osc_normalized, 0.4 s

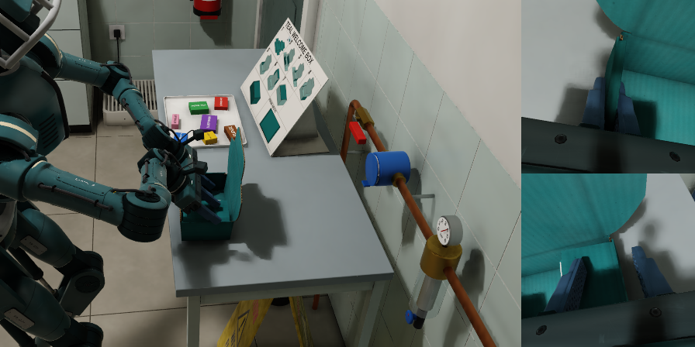R 506 -87 872, 71 -6 -70, -8 -100 1, 53. L 515 106 809, 69 -4 -72, -6 -100 0, 8. Base. Camera 331 -1325 1948, 18 78 -60, 98 -17 7

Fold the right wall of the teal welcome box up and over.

[0.003, 0.013, -0.182, -0.002, 0.005, 0.010, 0.10, 0.000, 0.000, 0.000, 0.000, 0.000, 0.000, 1.00, 0.000, 0.000, 0.000]
